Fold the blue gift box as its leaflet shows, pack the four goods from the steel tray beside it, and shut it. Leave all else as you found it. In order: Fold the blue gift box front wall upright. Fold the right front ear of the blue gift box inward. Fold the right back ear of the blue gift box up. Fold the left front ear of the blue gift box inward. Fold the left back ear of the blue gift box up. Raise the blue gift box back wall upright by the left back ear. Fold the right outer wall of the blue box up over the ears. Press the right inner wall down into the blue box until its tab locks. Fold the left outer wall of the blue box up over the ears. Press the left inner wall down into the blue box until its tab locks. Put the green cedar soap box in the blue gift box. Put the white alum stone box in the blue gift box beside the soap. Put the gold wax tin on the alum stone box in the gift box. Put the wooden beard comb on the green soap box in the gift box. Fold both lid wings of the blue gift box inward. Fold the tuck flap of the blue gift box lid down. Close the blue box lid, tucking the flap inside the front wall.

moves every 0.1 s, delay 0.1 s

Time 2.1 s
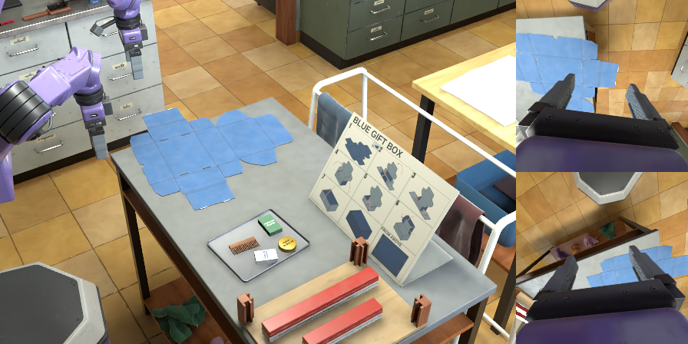C539 R399741569500600500468500595094e390662489 L411734648500600500468500595094e332659668

hold
B505500502
B518500505
B531500509
B536500511
B530500510
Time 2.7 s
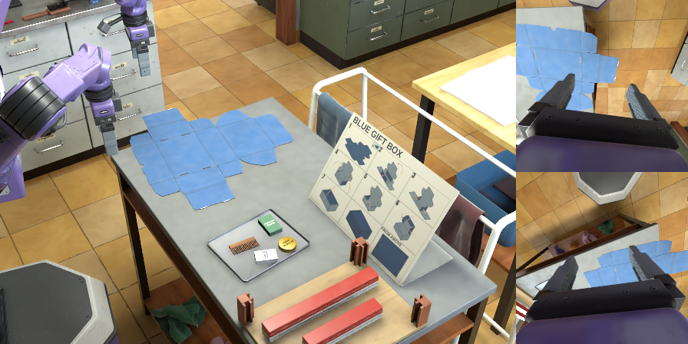C539 R409741575500600500466500594094e402662494 L419734653500600500466500594094e339659672

B515500505
hold
hold
hold
hold
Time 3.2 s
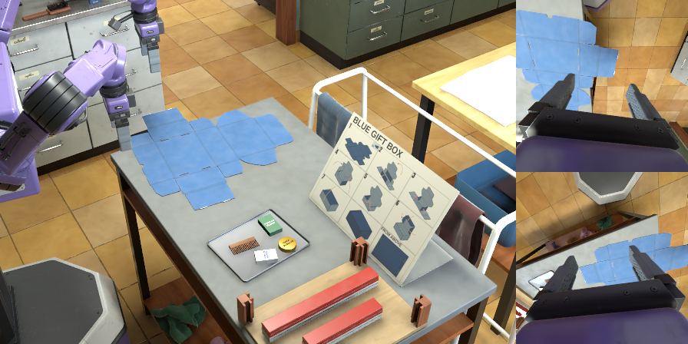C539 R411741577500600500465500594094e406662496 L421734655500600500465500594094e342659673

hold
hold
hold
hold
hold
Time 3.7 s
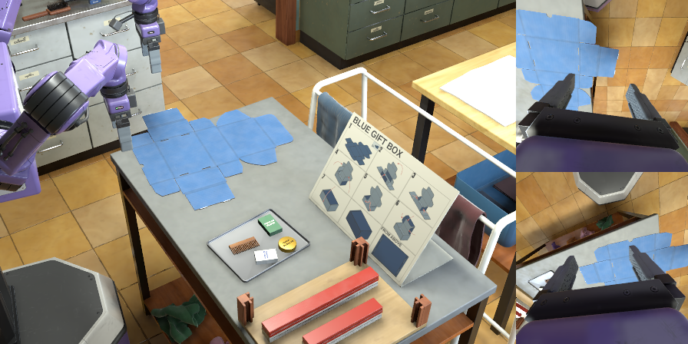C539 R412741577500600500465500594094e406662496 L422734656500600500465500594094e342659673

hold
R500499500 L500499500
Re498504499 Le499504499
R500499500e497507498 L500499500e498507498
Re495511497 Le497511497
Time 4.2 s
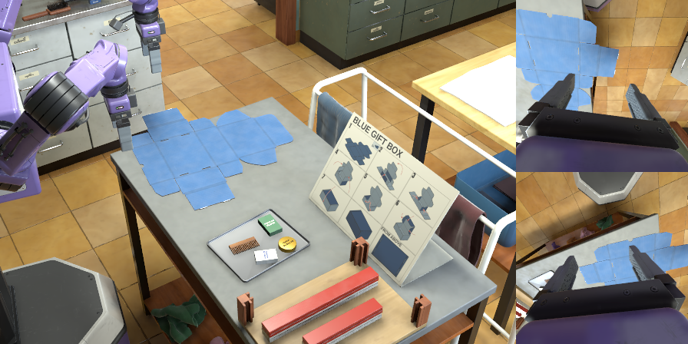C539 R412741577500600500465500594094e406663496 L422734656500600500465500594094e342660673

Re494514497 Le496514497
Re493517496 Le495517496
Re492519496 Le495519495
Re491521497 Le496521495
R500499500e491522497 Le496522494
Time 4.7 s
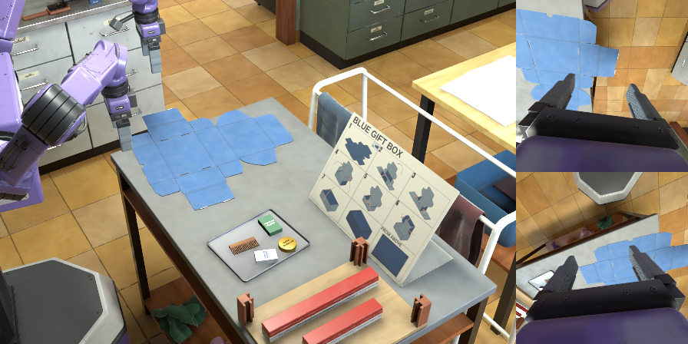C539 R412741577500600500465500594094e403670495 L422734656500600500465500594094e340666672

Re491522498 Le496523494
Re491522498 Le497523493
Re491522499 Le497523493
R500500500e491522499 Le498523493
Re492520500 Le498521494
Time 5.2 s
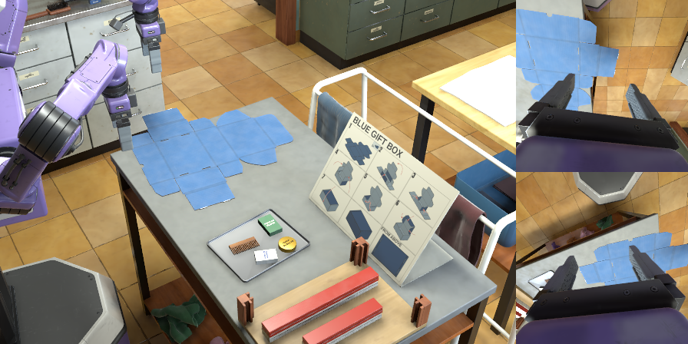C539 R412741577500600500465500594094e399678494 L422734656500600500465500594094e339675669

Re493517500 Le499518495
R500501500e495514501 L500501500e499515496
Re496511501 Le500511497
hold
hold
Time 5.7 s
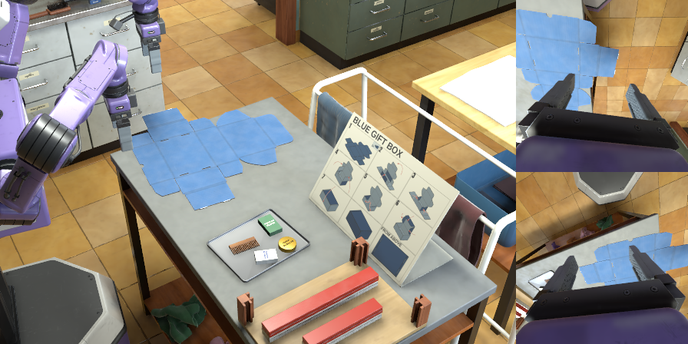C539 R412741577500600500465500594094e397684494 L422734656500600500465500594094e339681667

hold
hold
R499511506500484500482e520513503 L510519488500502500493
R499522512500469500464e532521508 L521537477500503500487
R500531517500456500500e540527513 L530553467500505500500
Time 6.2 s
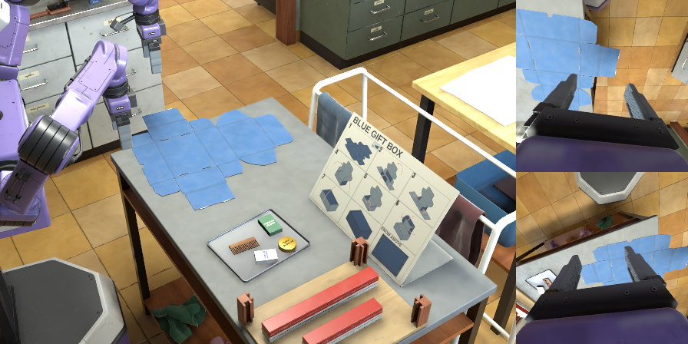C539 R412743578500600500454500589058e401686495 L424738653500600500466500594081e341682667

R502535519500450500481e538527517 L535558464500505500494
R500535520500448500500e535527519 L534560463500506500500
R499535520500448500482e533527520 L534560463500506499504
R499536521501448501500e531529521 L534563467500507499500
R499536520501448501486e530531521 L533566473499508499512
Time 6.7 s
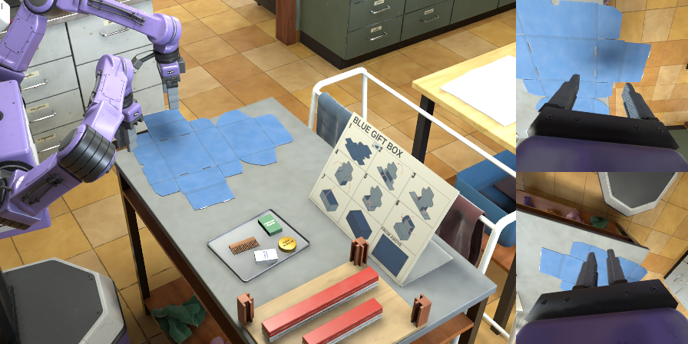C539 R412757586500600499408500539021e415697502 L437761639499600501474499596079e358689661

R499538520501448500500e529534521 L527570483499508499500
R500542519500448500495e528537521 L520571493499508499500
R502552516500451500500e527543520 L512560499
R504558512500457500500e524545516 L506546501
R503546507501470500500e517536510 L503533500
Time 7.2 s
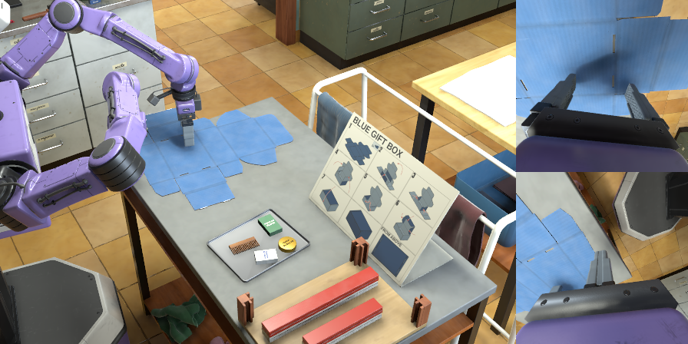C539 R413775593500600499404499473000e426712511 L445785636500600500482500598090e371700660

R501528503 L501526500
L500528500
hold
hold
hold
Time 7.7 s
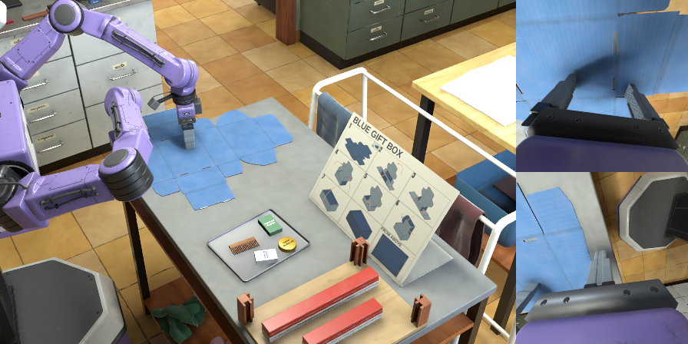C539 R412781593501600500409501459000e429717511 L445785636501600500482500598090e371700660

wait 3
R505502502
R506502503
R507503503
hold
R506502502
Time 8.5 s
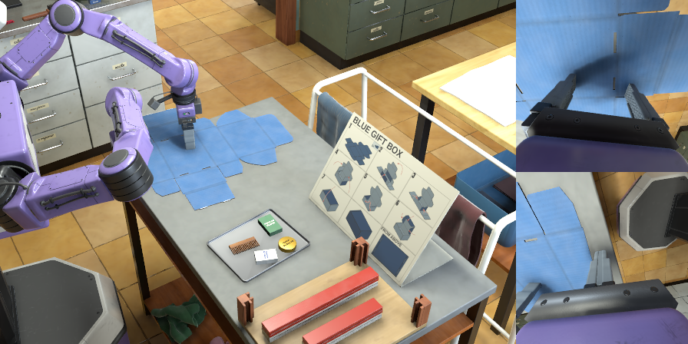C539 R413781593500600500409501460000e429717512 L445785636501600500482500598090e371700660

hold
hold
hold
R506511503
R508519504
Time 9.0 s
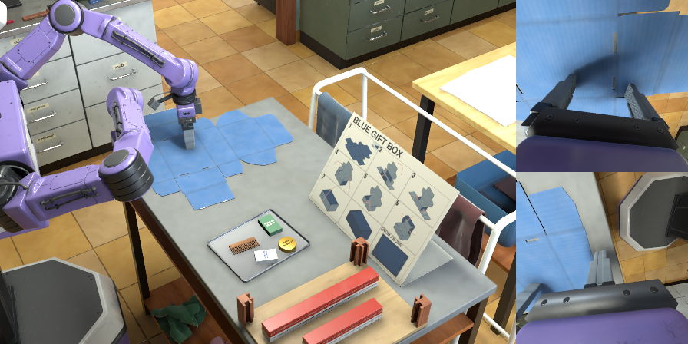C539 R413782594501600500409501460000e429717512 L445785636501600500482500598090e371700660

R511520505
R512513506
R510507505
hold
R506500503
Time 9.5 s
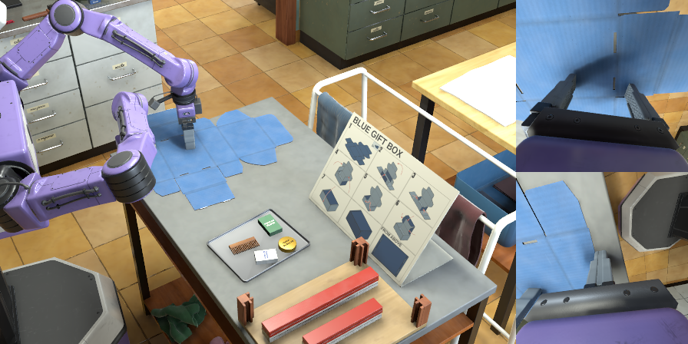C539 R416786595500600500409500460000e430719513 L445785636501600500482500598090e371700660

R506496503
R507491503
R507487503e498495500
R509485504e498495500
R509486504
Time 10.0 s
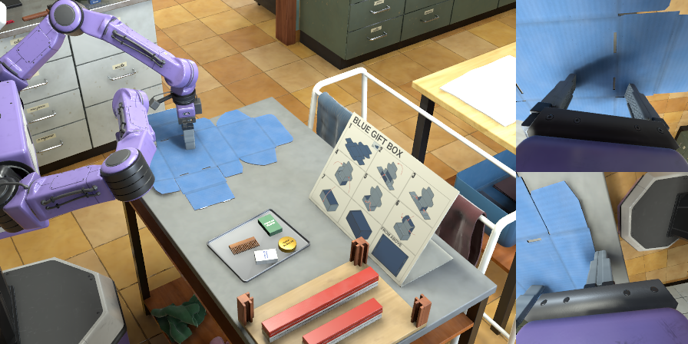C539 R416782595500600500409500460000e429718513 L445785636501600500482500598090e371700660

R504493502
R499502499
R497514499
R498523499
R503522501
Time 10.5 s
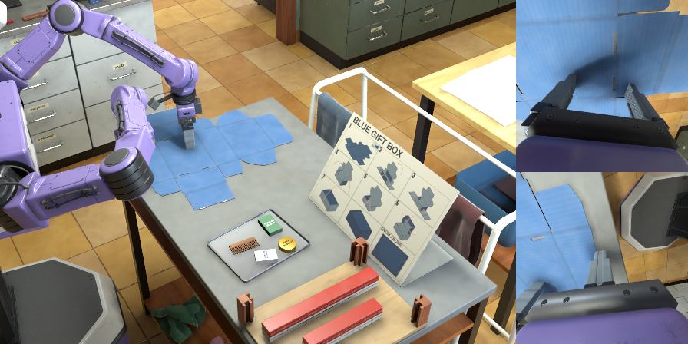C539 R415783595500600500409500460000e429718513 L445785636501600500482500598090e371700660

R507513503
R510499504e501503502
R511488505499502501500
R513480505500511500500
R517475505500523500500
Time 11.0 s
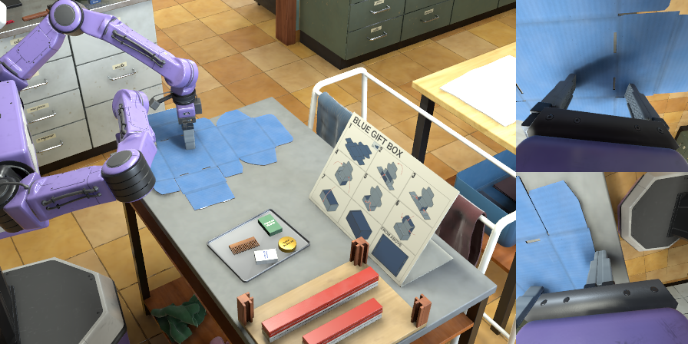C539 R416783595499600500408499462000e429718513 L445785636501600500482500598090e371700660

R524474506500536500500e490476500
R531475507500545499500e489475502
R540481508500550499500e490478504 L500528500
R547488509500552499500e491481507
R550498507499553499500e493486508
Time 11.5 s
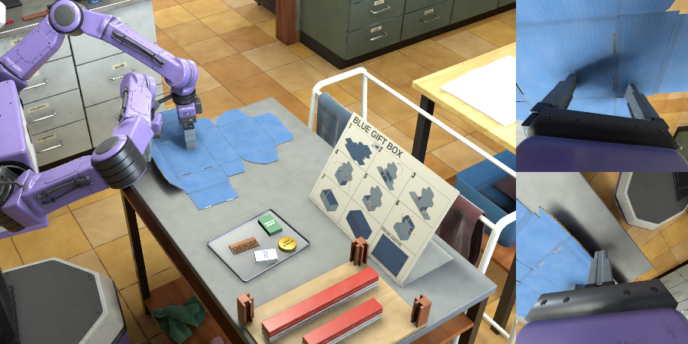C539 R424772597499600500401499515000e425709514 L445785635502600500480500598090e371700659

R547506506499553499500e494489510
R540510505499553499500e495490510
R535513504499553499500e495491511
R532518504499551499500e496493512
R528521506500547500500e497496514
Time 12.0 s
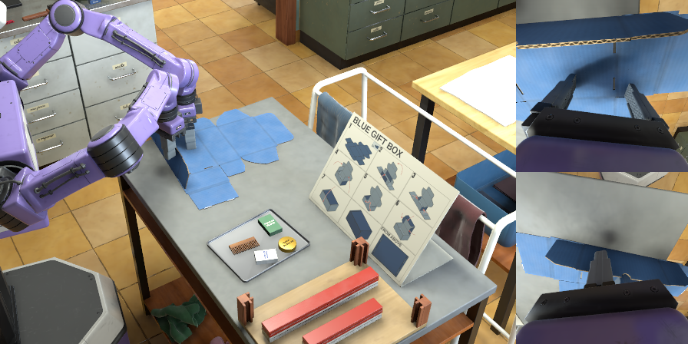C539 R438775599500600500434500575000e423705519 L445785635501600500480500598090e371700659

R523523506500534500500e500500513
R518523505e502504510
R513518504e503505507
Re503506504
R511515502499502500500
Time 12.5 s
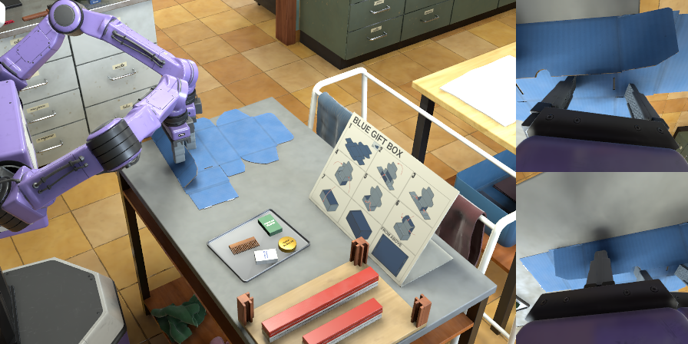C539 R442778601500600501458499591000e423705522 L445785635502600500480500598090e372700659

hold
hold
R509512501
hold
hold
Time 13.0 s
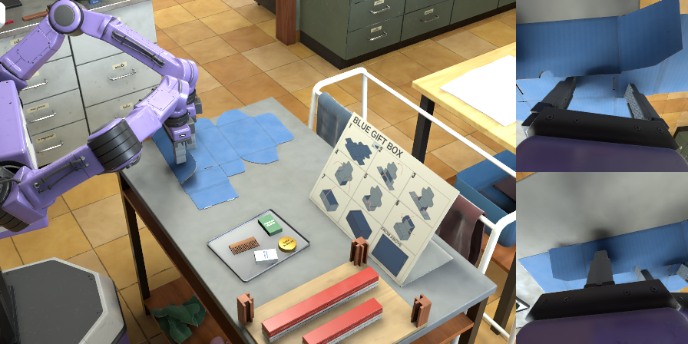C539 R442779601500600501459499591000e423706522 L445785635502600500480500598090e371700659

R509515501
R510518501
R510518501
hold
R509517501
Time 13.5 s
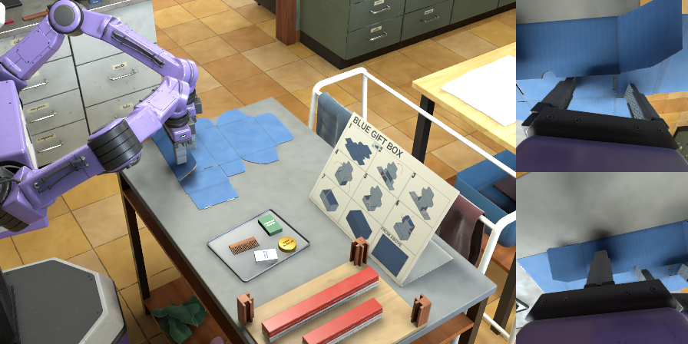C539 R443780601501600501459499591000e424706522 L445785635502600500480500598090e372700659

hold
hold
hold
hold
hold
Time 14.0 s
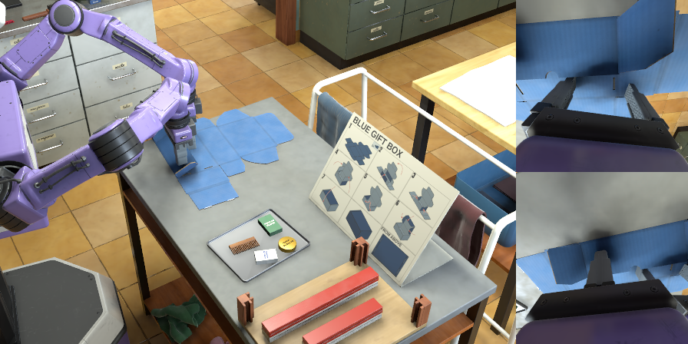C539 R443781601501600501459499591000e424706523 L445785635502600500480500598090e371700659

hold
hold
hold
hold
hold
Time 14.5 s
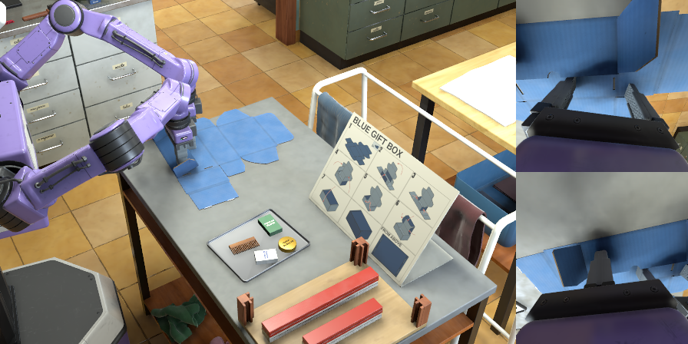C539 R443781601501600501459499591000e424707523 L445785635502600500480500598090e371700659

hold
hold
hold
hold
hold
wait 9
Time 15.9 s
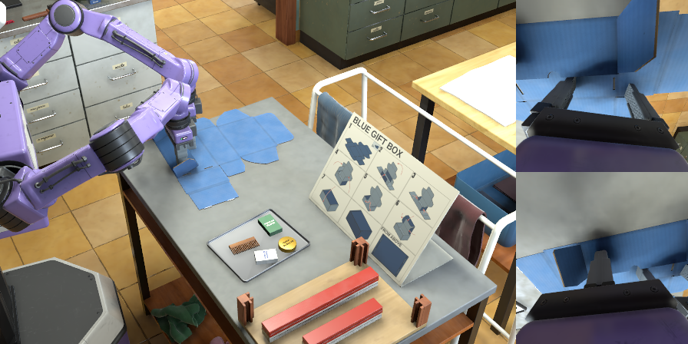C539 R443781601501600501459499591000e424707523 L445785635502600500480500598090e371700659

hold
hold
hold
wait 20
R498492494499513501500
R489477490499527501500
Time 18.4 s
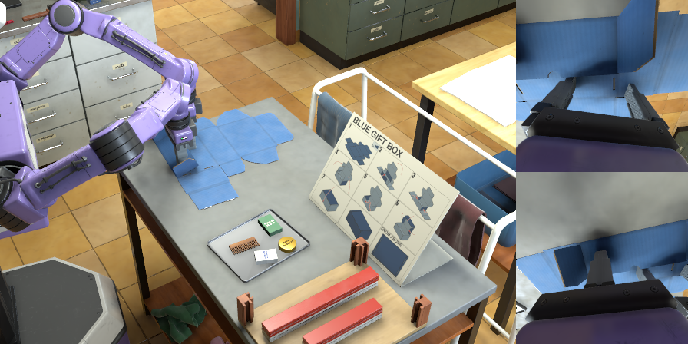C539 R443781601501600501461499592000e424706522 L445785635501600500480500598090e371700659

R479471489499539501500e478466489
R473472492499545501500e474465493
R475475493499547501500e473466494
R479475491499548501510e471467494
R488477486499548501500e471469490
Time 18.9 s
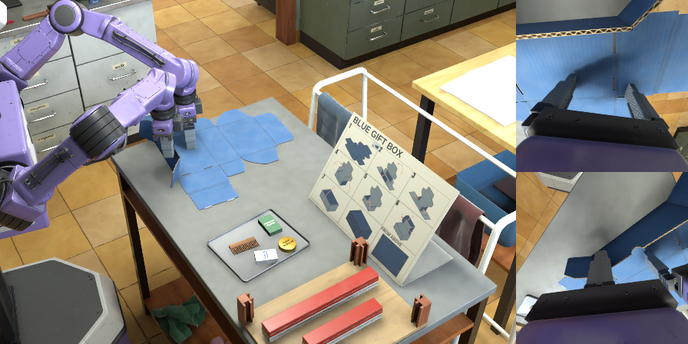C539 R434770597501600500517500599010e414693519 L445785635501600500480500598090e371700659

R496480480500548501525e472474486
R509489470500548501500e476480480
R521497460500548501525e480486475
R530503453500548501500e483490473
R532506452499546501500e486492475
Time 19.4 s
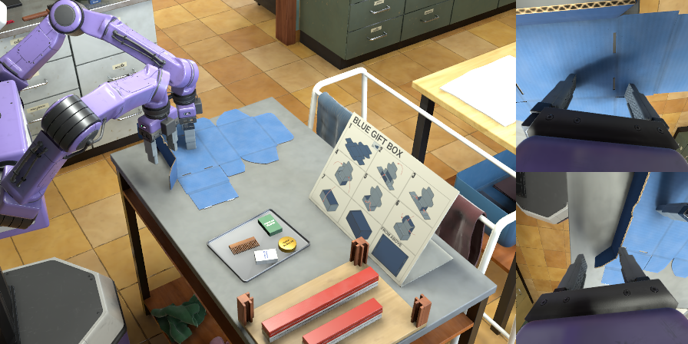C539 R436764584501600500573499568060e405685511 L445785635501600500480500598090e371700659

R525505465499534501500
hold
hold
hold
hold
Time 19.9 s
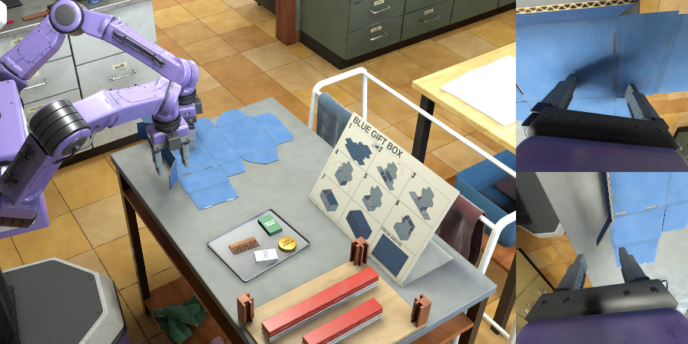C539 R441765575500600500590500543060e402684507 L445785635501600500480500598090e371700659

hold
hold
hold
R504504502
R504505502
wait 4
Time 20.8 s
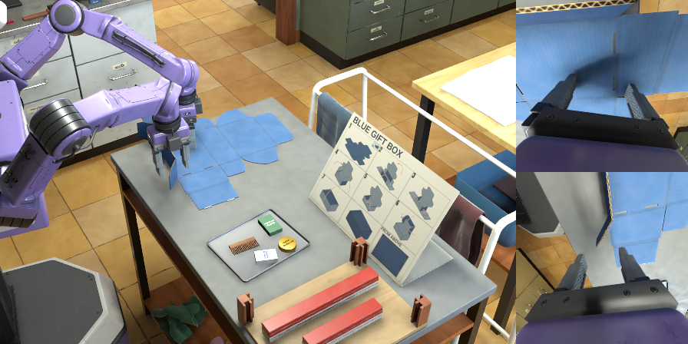C539 R441765575500600500590500544060e402684507 L445785635501600500480500598090e371700659

R499523506500500501490 L499527500
R496540509500500501468 L499526500
R502541508e513509511 L499525500
R511527505500500500472 L499524500
R522513502
R526506505501497500500
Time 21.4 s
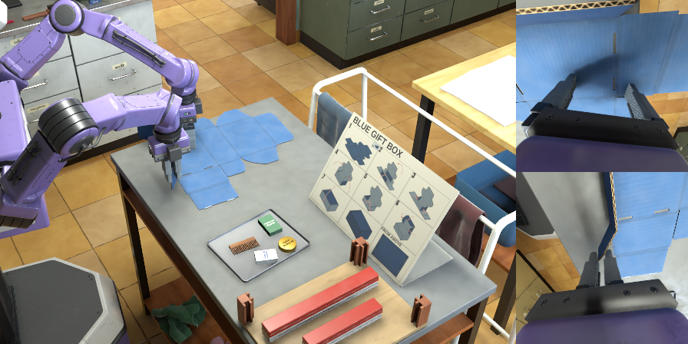C539 R442775576501600500590500543007e406686510 L445785635501600500480500598090e371700660

R526506510500483501500
R525506512499467502500e523521503 L500524500
R524506515499455502500e527526503
R523506519500450501500e527527504
R521506522500448500500e524526507
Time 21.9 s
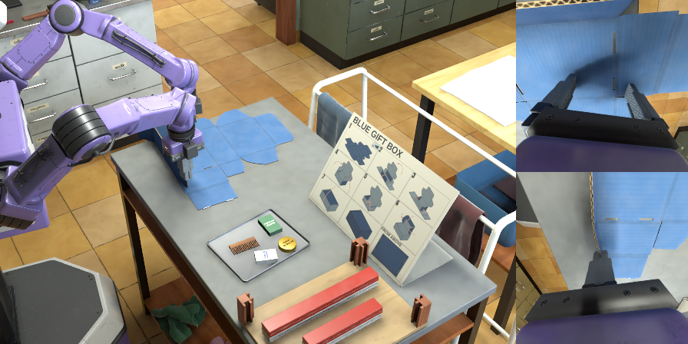C539 R450775580500600500572500570001e414693512 L445785635501600500481500598090e371700659

R518506524500447500500e521525510
R514506526500447500500e518523512
R511506527500447499500e516522514
R507506528501446499500e514520514
R503506528501446499500e513520514
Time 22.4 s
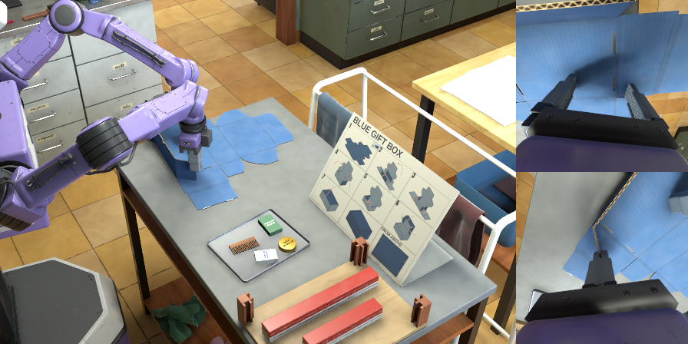C539 R455775589499600500509500600001e421702517 L445785635501600500481500598090e371700659

R499506527501446499500e511518513
R495505526501447499500e510517512
R492505524501447499500e509516510
R488505523501447499500e508516508
R485506520501446499500e507515506
